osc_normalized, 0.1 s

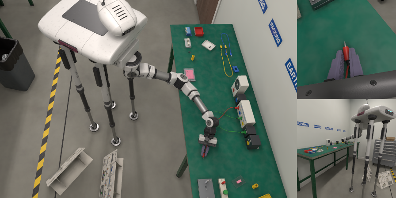R 895 -162 816, 21 -67 -72, -96 -29 -1, 12. Base. Camera 799 -817 2375, -23 46 -86, 86 51 3

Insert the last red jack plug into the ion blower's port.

[0.000, 0.000, 0.000, 0.000, 0.000, 0.000, 1.00, 0.000, 0.000, 0.000]
